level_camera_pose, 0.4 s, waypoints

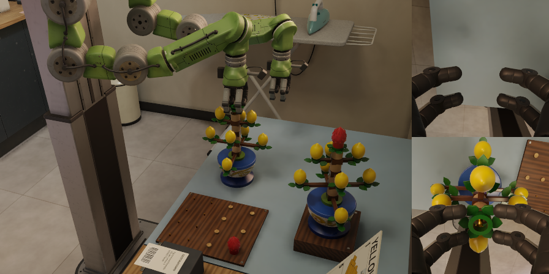R 56 643 1203, -1 100 -1, -25 -1 -97, 28, tips 19 -22 130, 18 22 130, -18 22 130, -18 -22 130. L 227 729 1445, 0 100 0, -31 0 -95, 42, tips 18 29 131, 18 -29 131, -18 -29 131, -18 29 131. Base. Camera 899, -3 52 85, 100 5 0
R514661551499600499475499403028t500500500i500500500m500500500r500500500 L557682611500600500469500405042t500500500i500500500m500500500r500500500 B500500500

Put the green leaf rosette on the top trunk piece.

R514664551499600499476499403014t500501500i500498499m500498499r500503499 Lt500499500m500499500
